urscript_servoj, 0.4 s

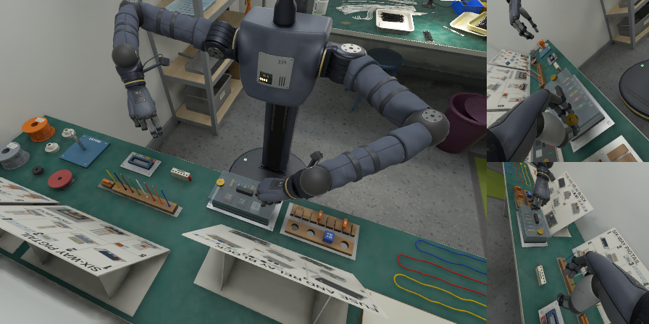R joints 154 76 -146 120 -71 52 172, 454 -290 211, 0 0 -100, 74 68 1, 36, tips 15 21 124, 23 72 125, 7 73 126, -10 40 66, -21 39 59. L joints 93 46 -102 96 121 -56 -57, 507 128 89, 1 0 -100, 7 100 0, 14, tips 22 -31 124, 24 -65 125, 5 -56 123, -11 -42 56, -22 -41 51. Torso joints 629. Base. Camera 904 204 796, -57 -24 -79, -37 93 -2
servoj([2.6821, 1.3299, -2.5522, 2.0889, -1.2448, 0.9162, 3.0088]) # right
rq_move(159) # right
set_thumb([0.015, 0.021, 0.124]) # right
set_index([0.023, 0.072, 0.125]) # right
set_middle([0.007, 0.073, 0.126]) # right
set_ring([-0.010, 0.040, 0.066]) # right
set_little([-0.021, 0.039, 0.059]) # right
servoj([1.6251, 0.8030, -1.7811, 1.6718, 2.1186, -0.9723, -0.9871]) # left
rq_move(217) # left
set_thumb([0.022, -0.031, 0.124]) # left
set_index([0.024, -0.065, 0.125]) # left
set_middle([0.005, -0.056, 0.123]) # left
set_ring([-0.011, -0.042, 0.056]) # left
set_little([-0.022, -0.041, 0.051]) # left
set_torso([0.629])
set_base([0.000, 0.000, 0.0000])

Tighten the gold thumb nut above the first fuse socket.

servoj([2.6876, 1.3374, -2.5532, 2.0932, -1.2486, 0.9214, 3.0099]) # right
set_index([0.024, 0.073, 0.125]) # right
servoj([1.5873, 0.7406, -1.7269, 1.5790, 2.1863, -1.1380, -1.2097]) # left
rq_move(255) # left
set_thumb([0.013, -0.059, 0.112]) # left
set_index([0.022, -0.047, 0.119]) # left
set_middle([0.006, -0.053, 0.121]) # left
set_ring([-0.011, -0.043, 0.056]) # left
set_little([-0.021, -0.041, 0.051]) # left
set_base([0.000, 0.000, 0.0004])
